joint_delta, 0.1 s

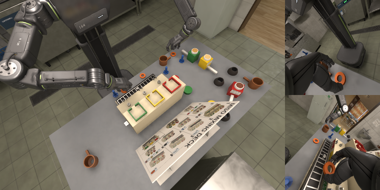R joints 80 45 -99 103 93 -43 -22, 478 -82 128, -2 -3 -100, 25 97 -3, 33, tips 13 15 104, 20 61 105, 5 61 105, -9 36 47, -18 35 43. L joints 61 69 -89 79 120 -79 -120, 394 385 51, 0 0 -100, 50 87 0, 55, tips 13 -5 104, 20 -73 105, 5 -73 105, -9 -34 55, -18 -32 50. Torso joints 749. Base. Camera 878 -190 750, -43 23 -88, 62 78 -10

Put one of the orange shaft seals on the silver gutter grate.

R471414581237727315075485t501513498i499494499m500494499r500500500l500500500 L500500500500500500500499t500499500m500500500r500500500l500500500 B500500500
